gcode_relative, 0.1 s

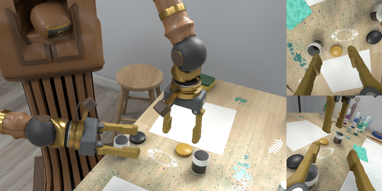R 499 172 837, 19 96 -22, 98 -19 0, 65. L 511 295 851, 1 1 -100, -69 -72 -1, 61. Camera 981 66 1314, -79 22 -57, 27 96 0

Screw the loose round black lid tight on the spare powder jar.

T1 G91 G1 X-9.7 Y-13.9 Z-6.2 A-1.1 B0.3 C2.2 S64.2
T2 G91 G1 X-17.0 Y-13.9 Z-0.9 A-0.1 B0.2 C-1.0 S61.3
